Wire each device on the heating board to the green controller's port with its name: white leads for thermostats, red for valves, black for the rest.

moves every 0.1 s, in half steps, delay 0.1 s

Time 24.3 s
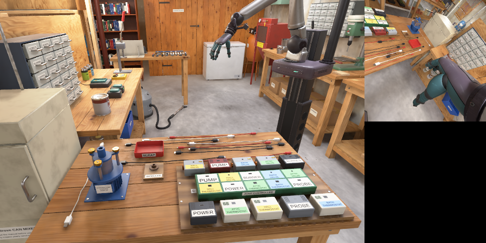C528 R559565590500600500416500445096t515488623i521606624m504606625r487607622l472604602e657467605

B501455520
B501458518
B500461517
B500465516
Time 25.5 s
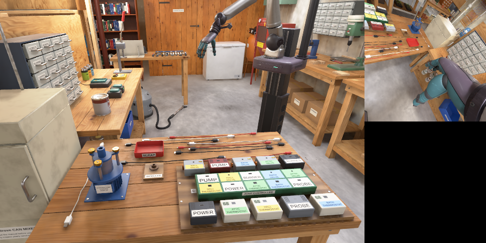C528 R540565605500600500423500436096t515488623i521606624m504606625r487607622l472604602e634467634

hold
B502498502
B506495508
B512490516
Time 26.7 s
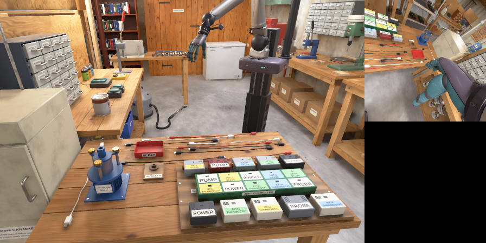C528 R522565574500600500440500420096t515488623i521606624m504606625r487607622l472604602e609467626

B554460568
B556459571
B558458573
B559457575
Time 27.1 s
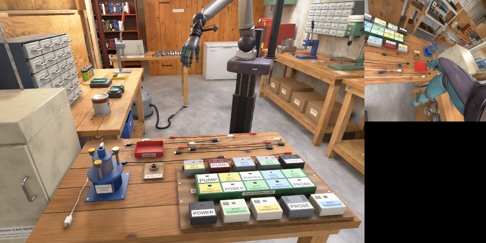C528 R513565543500600500458500409096t515488623i521606624m504606625r487607622l472604602e588467611

B560456576
B560456576
B559457575
B558458573
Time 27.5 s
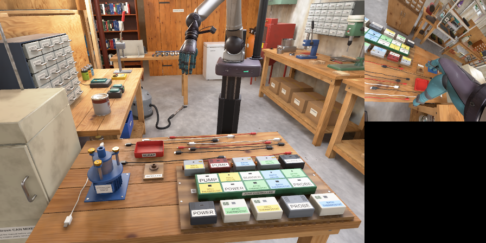C528 R510565512500600500476500403096t515488623i521606624m504606625r487607622l472604602e568467591

B556459571
B554460568
B551462565
B547465560
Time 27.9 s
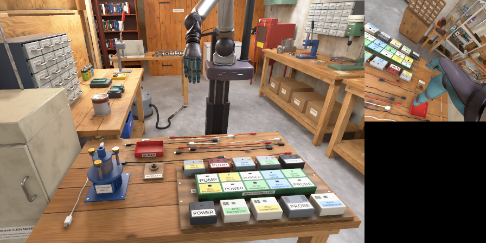C528 R515565474500600500500500400096t515488623i521606624m504606625r487607622l472604602e554467568

B543468555
B538470550
B534473544
B529477537
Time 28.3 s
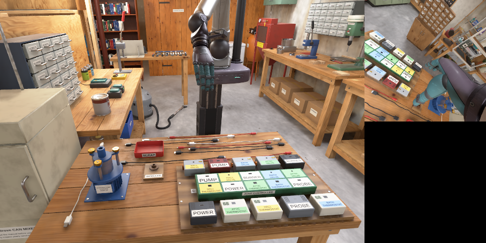C528 R523565450500600500516500401096t515488623i521606624m504606625r487607622l472604602e547467548

B524482530
B518486524
B512490517
B506494509
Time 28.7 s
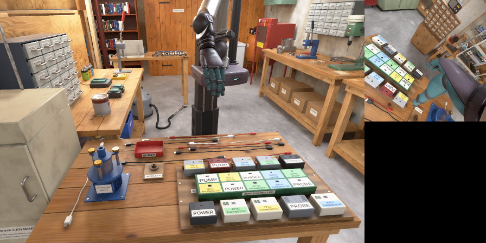C528 R529565438500600500524500403096t515488623i521606624m504606625r487607622l472604602e544467536

hold
hold
hold
hold
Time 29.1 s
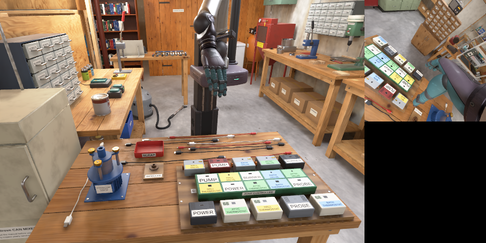C528 R530565438500600500525500403096t515488623i521606624m504606625r487607622l472604602e544467535

hold
hold
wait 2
Rm500499500
Ri498500500m500485500r500492501l500499501
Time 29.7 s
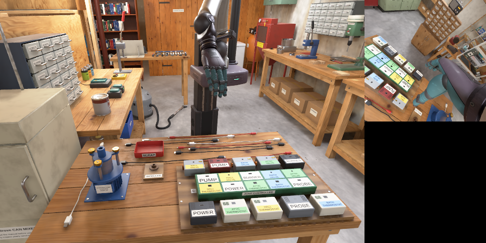C528 R530565437500600500525500403096t515488623i521606624m504606625r487607622l472604602e544467534

Ri496500500m500453485r500462496l502480507
Ri495500500m501445465r502437471l505448498
Rm502457453r502446450l507437471
Ri498500500m502481464r502472451l505458452
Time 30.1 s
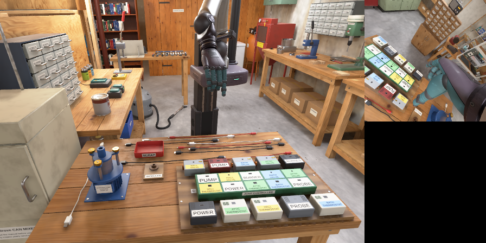C528 R530565437500600500525500403077t515488623i517605624m505554602r488554607l475567607e544467534

Rr501495472
Rm501499494l500500482
Rm500500498r500501497
R505504509498496499500t500511501i499489501r500500498l501500498
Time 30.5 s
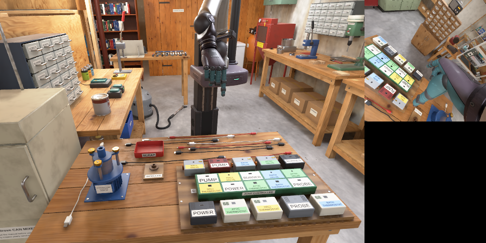C528 R530565437500600500525500403072t515488623i516605624m506544575r490540568l478539561e544467534

R519512518494488500500
R535524531490476498500t500514501i500486501
R549536545484462496500t500512500i500487500
R562548555480450496500t500513500i500487500
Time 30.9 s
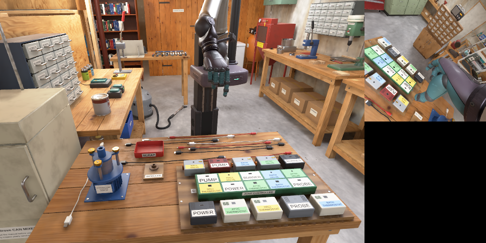C528 R534567440501600497533497406051t515501624i515591625m506544575r490540566l479539560e543466535

R572558563476442495500t500513500i500488500
R578562568472438495500t500512500i500488500
R581564571473434493500t500510500i500488500
R581564571470434494500t500509500i500489500
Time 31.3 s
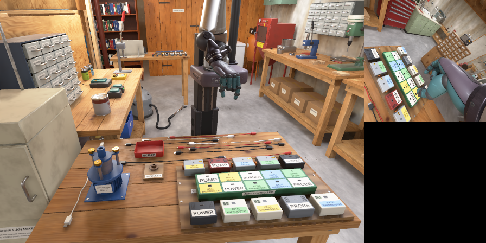C528 R547577450507598484562483423028t515516624i515576625m506544575r490540566l479539560e538467536

R582566569472434495500t500509500i500495500
R582566569473434493500t500503499i500495499
R580566569473434493500t502520494i503478493m500500498r500500498l500500498
R569556560476442495500t501506499i501493499m500500499r500501500l500500499
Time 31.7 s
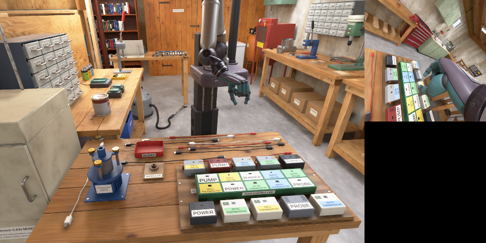C528 R561589461518595473585471456015t515525624i515567625m506543574r490540566l479539560e533470528

R549540543483458495500t502520494i503482494m500500498r500501498l500500498
R532532532490472498500t499492503i498513504m500500501r500500501l500500501e462528465
R524526527494480498500i498512503e412534489
R519520523494482498500e366546507
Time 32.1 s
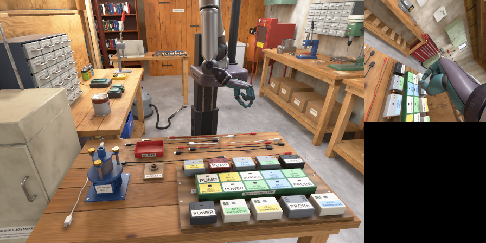C528 R571596468527591469592466481000t516536622i517558623m506543573r490540565l479539559e528476519

R516512519493484497500e346560518
R516508515490484498500e363564519
R518508514490484498500e398560509
R530518523488476497500e412572493
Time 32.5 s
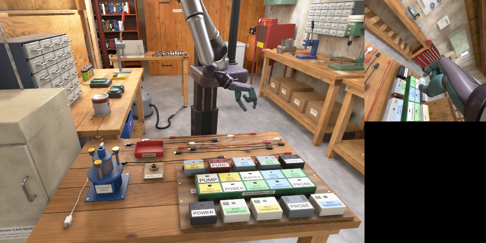C528 R574599471531590469593465492013t515527624i515567625m506544574r490540566l478539560e505484520

R549538539484460496500e408604472
R568554555478446496500e414630451
R579562562474438494500e438638434
R582564565472436495500e472626424
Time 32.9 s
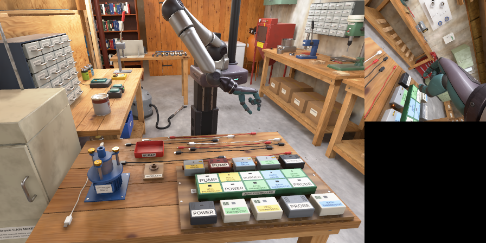C528 R583605478541586468591463518013t515527624i515567625m506544574r490540566l478539560e489501517

R584566566472434495500e504614415
R583566568472434495500e527602412
R582568565473434493500e550590408
R581568567474434494500e566584410
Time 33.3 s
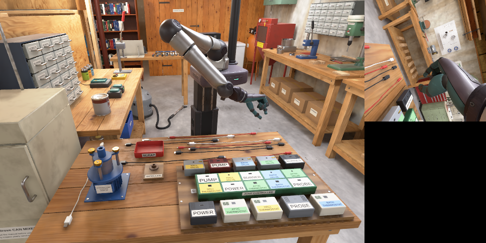C528 R598616489555579473575467557013t515527624i515567625m506544574r490540566l478539560e487521503

R582568565474434496500e577584415
R584566566474434496500e583586421
R582566565472434495500e588588430
R581568562472434495500e596588437
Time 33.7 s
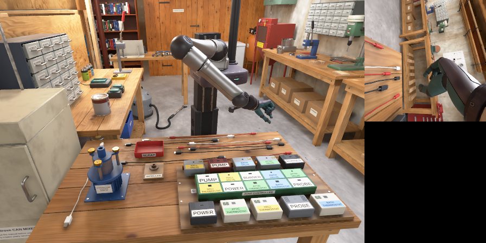C528 R613628500566574485546476586013t515527624i515567625m506544574r490540566l478539560e498536488

R579572562472434495500
R575574556474436496500
R564574549476442495500
R549572539480452496500e568598486
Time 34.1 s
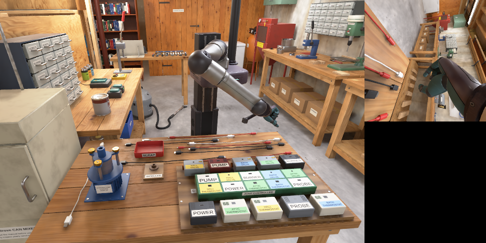C528 R626640510571570500509491599013t515527624i515567625m506544574r490540566l478539560e517550478

R531572525484464498500e533610503
R516564513490478498500e511600511
R505552504494488500500e509564510
R501536503e503546510
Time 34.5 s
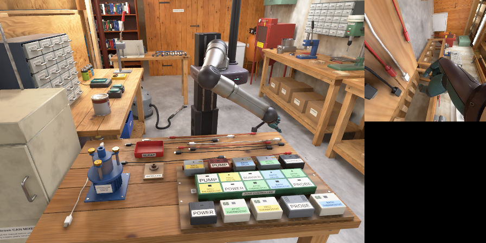C528 R632652515571569509489499599013t515527624i515567625m506544574r490540566l478539560e527566476

Re494530509
R499506502
hold
hold
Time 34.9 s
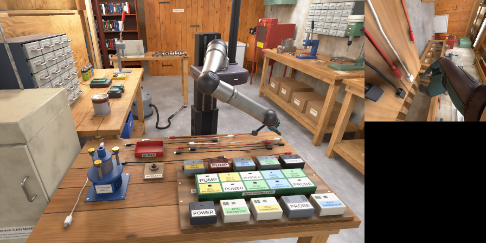C528 R632656515571570509487500599013t515527624i515567625m506544574r490540566l478539560e527572478

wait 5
R497498503
hold
hold
hold
R499520502
R501542503502502501500
R500556504e501558518
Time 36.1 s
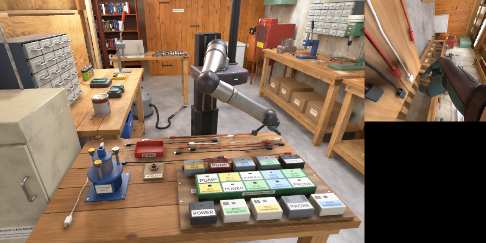C528 R632656515571570509487500599013t515527624i515567625m506544574r490540566l478539560e526572478

R500554504e496562522
R499540502e494550519
R497526501
hold
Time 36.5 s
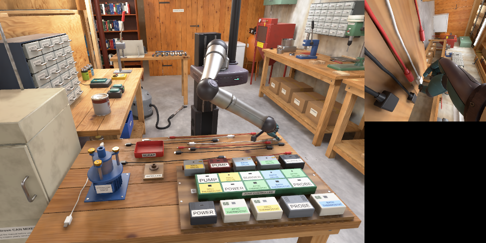C528 R632665515571570509488499599013t515527624i515567625m506544574r490540566l478539560e526582481

hold
hold
hold
Rt500506500i500495500
R499500502
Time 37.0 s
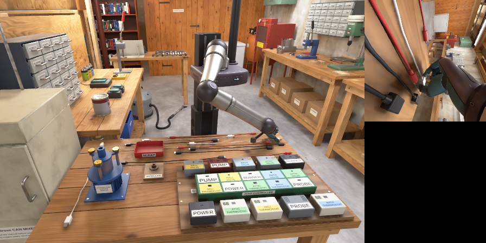C528 R632667515571570509488499599013t515527624i515567625m506544574r490540566l478539560e526583481

Ri500495500
Rt500505500i501495500
Rt500502499i500497499
Rt500508497i501491497m500500498r500500498l501500498
Rt501514495i502486495m500500497r500500497
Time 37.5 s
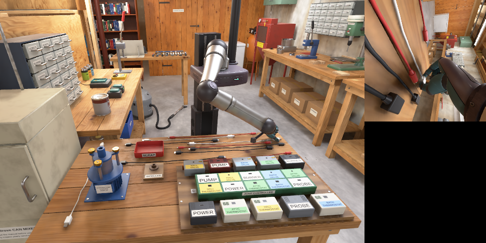C528 R632667515571570509488499599006t515532625i516562626m506543574r490540566l478539560e527583481

Rt502516495i503486495m500500497l501500497
Rm500500497r500500497l501500497
Ri502486495m500500497r500500497
R497498501m500500497l501500498
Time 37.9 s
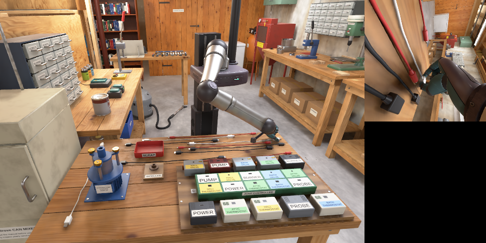C528 R632667515571570509488499599004t515533624i516561625m506544571r490540563l479539557e527583481

R497496501m500500497r500500497l500500498
R498484499
R498468499500498500500m500500497r500501497l500500498
R490442492494494504500
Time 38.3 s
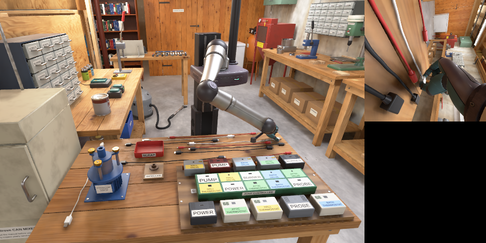C528 R632666515571570509488499599004t515533624i516561625m506544567r490540559l479539554e526583481

R476418480484486513500m500500497r500501498l500501498
R458398460475476520500
R441390442468470526500
R425398429467466530500m500501498r499501499l500501499
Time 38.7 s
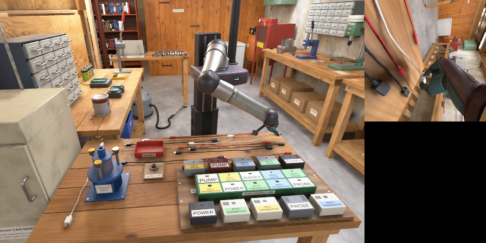C528 R629655512566575508481506598004t515533624i516561625m506544564r490541557l479540552e527568477

R412418418464466531500
R402444407463466533500
R396468400463466533500r500502499l500501500
R393484397463466533500e506416513
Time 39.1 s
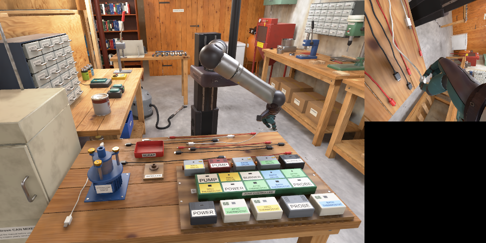C528 R614640498551586503460520590005t515533624i516561625m506545562r490542556l478541551e528541475

R391494396463466533500e506432513
R389496395463464533500
R387498395463464533500
R389498395461464532500
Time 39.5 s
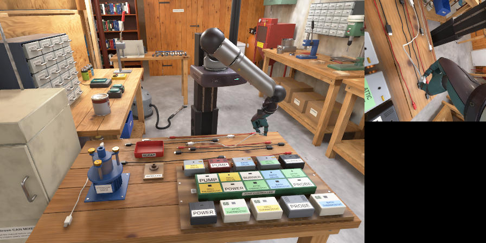C528 R595638480534594492439528574005t515533624i516561625m506545562r490543556l478542551e529528477

R389500395461466532500
R388500397461466534500e513466510
R388502397461466534500
R388502397463464533500
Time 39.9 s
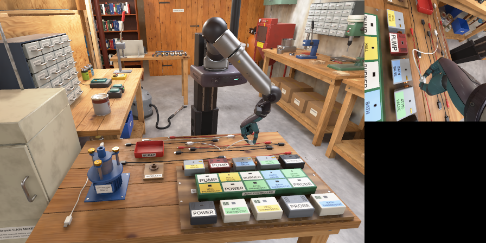C528 R578638464521595479422529556005t515533624i516561625m506545562r490543556l478542551e531519480

R388502397463464533500e511486504
R387502399461466532500e510494502
R387504399461466532500e505504498
R386504398461466532500e502512494
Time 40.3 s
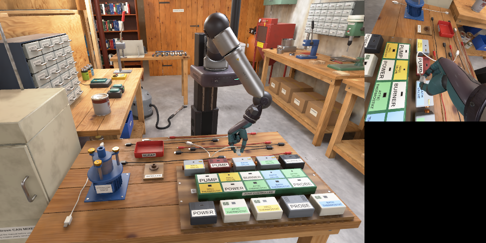C528 R557638443508591459407521529005t515533624i516561625m506545562r490543556l478542551e533516481

R386504398463464533500e499522491
R390506404464466531500e496532488
R399508412467468528500e493540486
R415516427471474523500e489548485
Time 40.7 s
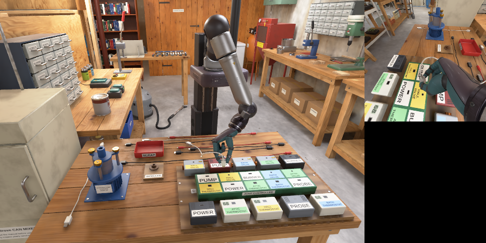C528 R537638425502581441400507506005t515533624i516561625m506545562r490543556l478542551e533518480

R437530447480480518500e490556483
R459540468487488510500
R478544485
R491534496
